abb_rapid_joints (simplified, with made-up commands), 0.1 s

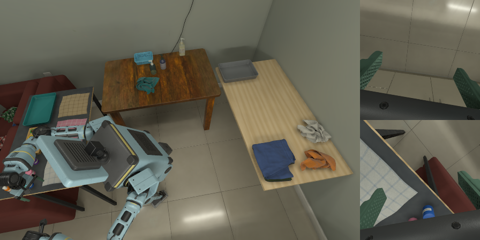R joints 138 30 -86 82 103 -103 111, 562 -171 1063, 2 1 -100, 85 53 2, 110. L joints 141 35 -88 87 106 -104 110, 541 192 1072, 1 0 -100, -83 56 0, 109. Torso joints 362. Base. Camera 35 625 2207, -33 -44 -83, -77 64 -4
T_ROB_R: MoveAbsJ [138.1,30.3,-86.3,81.8,103.3,-103.4,111.5], v10, fine, tool0;
T_ROB_R: g_MoveTo 109.6;
T_ROB_L: MoveAbsJ [140.6,34.5,-87.5,86.7,106.0,-104.4,110.3], v10, fine, tool0;
T_ROB_L: g_MoveTo 108.7;
Set_torso [361.9];
Set_base [0.0,0.0,0.0];

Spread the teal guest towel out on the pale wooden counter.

T_ROB_R: MoveAbsJ [138.1,30.4,-86.3,82.0,103.3,-103.4,111.6], v500, fine, tool0;
T_ROB_L: MoveAbsJ [140.6,34.6,-87.5,86.8,106.0,-104.5,110.4], v400, fine, tool0;
Set_base [3.8,27.3,5.3];
